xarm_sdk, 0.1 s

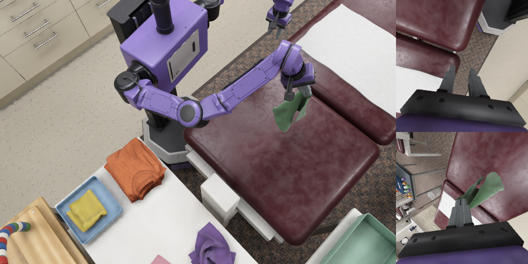R 609 69 1154, 45 28 -85, -74 -42 -53, 2. L 329 408 941, 0 0 -100, -100 0 0, 32. Base. Camera 654 -547 2024, -26 30 -92, 80 60 -4
right.set_servo_cartesian([609.0, 69.1, 1154.2, -148.3, 1.3, -59.9])
right.set_gripper_position(17)
left.set_servo_cartesian([328.7, 407.5, 941.4, -179.8, -0.2, -90.1])
left.set_gripper_position(293)
base.move(0.0, 0.0, 0.0)

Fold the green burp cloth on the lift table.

right.set_servo_cartesian([605.4, 75.3, 1153.0, -149.0, 5.6, -67.7])
right.set_gripper_position(0)
left.set_servo_cartesian([328.6, 407.3, 941.6, -179.8, -0.2, -90.1])
base.move(0.1, 0.0, 0.0)
